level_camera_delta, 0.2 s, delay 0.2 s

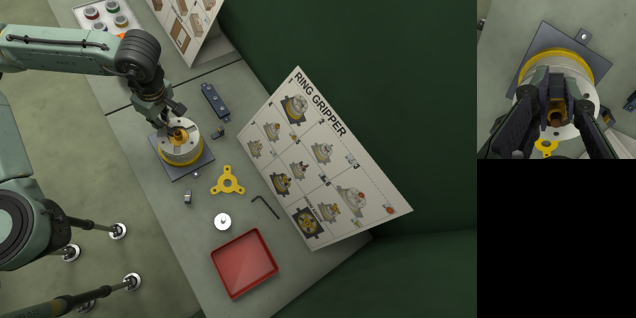R -139 630 336, 0 100 0, 48 0 88, 16. Base. Camera 760, 10 93 35, 99 -11 0

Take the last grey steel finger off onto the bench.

R500488501500500500484 B500500500
